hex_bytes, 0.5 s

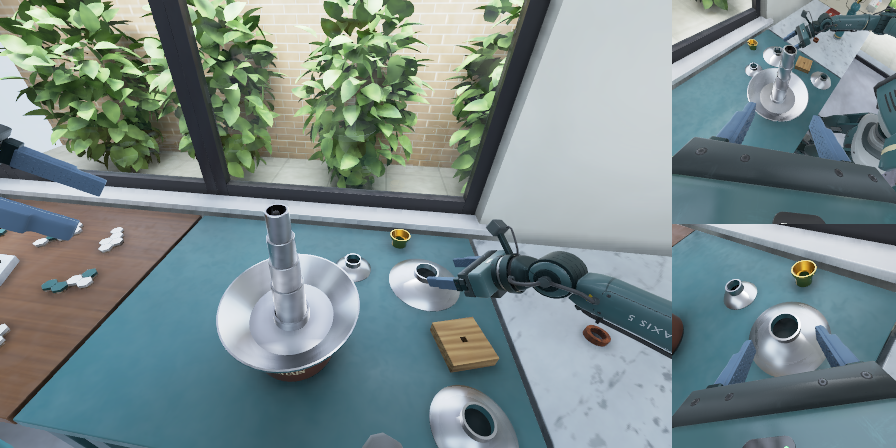R 246 446 433, -47 62 63, 80 -1 60, 84. L -267 150 243, 73 63 25, 33 0 -94, 76. Base. Head 8 36. Camera 525, 0 59 81, 100 0 0

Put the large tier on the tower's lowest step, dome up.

85A809A478008008003BC8008008008008008004F2800800800800800
